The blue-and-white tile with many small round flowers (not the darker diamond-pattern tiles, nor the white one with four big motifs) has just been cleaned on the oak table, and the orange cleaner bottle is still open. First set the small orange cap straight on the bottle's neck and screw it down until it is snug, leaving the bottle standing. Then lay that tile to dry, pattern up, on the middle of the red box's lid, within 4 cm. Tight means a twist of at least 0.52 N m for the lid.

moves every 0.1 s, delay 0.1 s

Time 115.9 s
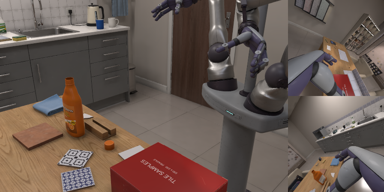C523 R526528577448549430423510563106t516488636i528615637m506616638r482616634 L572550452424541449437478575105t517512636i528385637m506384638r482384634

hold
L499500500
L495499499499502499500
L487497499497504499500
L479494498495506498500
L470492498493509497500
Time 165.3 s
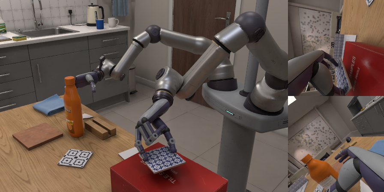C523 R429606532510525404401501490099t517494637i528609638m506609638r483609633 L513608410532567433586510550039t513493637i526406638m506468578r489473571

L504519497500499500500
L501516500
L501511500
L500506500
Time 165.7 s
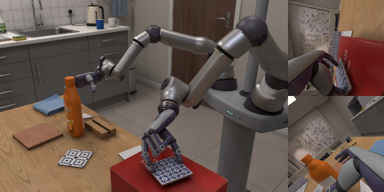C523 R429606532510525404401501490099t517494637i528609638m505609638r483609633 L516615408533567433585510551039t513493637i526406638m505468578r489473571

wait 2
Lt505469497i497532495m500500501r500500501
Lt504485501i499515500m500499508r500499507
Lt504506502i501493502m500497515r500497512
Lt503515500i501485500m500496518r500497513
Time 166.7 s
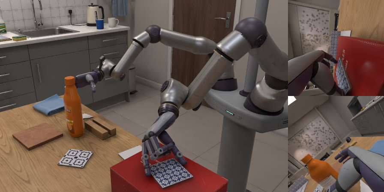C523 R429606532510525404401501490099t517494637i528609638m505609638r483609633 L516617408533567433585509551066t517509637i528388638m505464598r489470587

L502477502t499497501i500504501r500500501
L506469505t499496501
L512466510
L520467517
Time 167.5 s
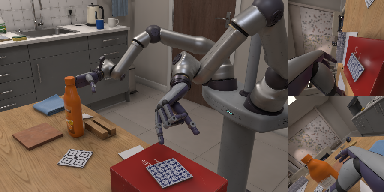C523 R429606532510525404401501490099t517494637i528609638m506609638r483609633 L527595418532567433586510551065t517509637i528390638m506464599r489469588

L515488512
L507494506
hold
hold
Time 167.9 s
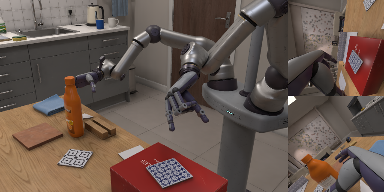C523 R429606532510525404401501490099t517494637i528609638m505609638r483609633 L534589423532567433586510551065t517509637i528390638m505464599r489469588

hold
hold
hold
hold
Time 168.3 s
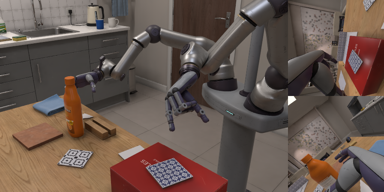C523 R429606532510525404401501490099t517494637i528609638m506609638r483609633 L534589423533567433585510551065t517509637i528390638m506464599r489469588

hold
hold
hold
hold
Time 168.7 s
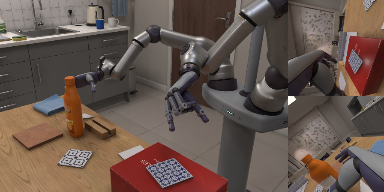C523 R429606532510525404401501490099t517494637i528609638m506609638r483609633 L533589423533567433585510551065t517509637i528390638m506464599r489469588

done
